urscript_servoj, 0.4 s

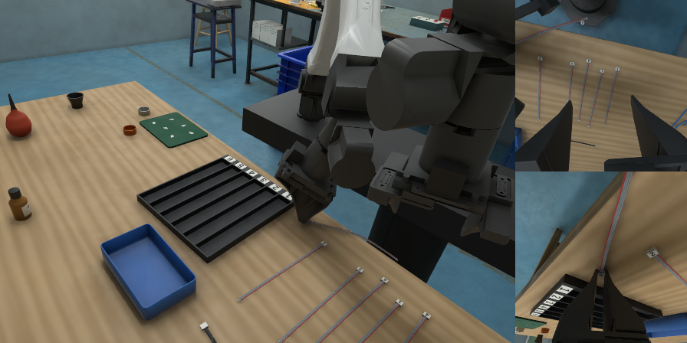R joints 41 24 113 47 114 101, 325 -107 14, 21 -36 -91, 86 52 0, 9. L joints 33 31 68 83 93 45, 358 82 162, -1 6 -100, -22 97 6, 75. Camera 762 145 439, -63 -54 -56, -69 72 8
servoj([0.7234, 0.4233, 1.9772, 0.8246, 1.9937, 1.7707]) # right
rq_move(225) # right
servoj([0.5688, 0.5448, 1.1849, 1.4492, 1.6191, 0.7907]) # left
rq_move(0) # left

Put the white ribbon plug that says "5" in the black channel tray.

servoj([0.7544, 0.3589, 1.9165, 0.9511, 2.0160, 1.7438]) # right
rq_move(240) # right
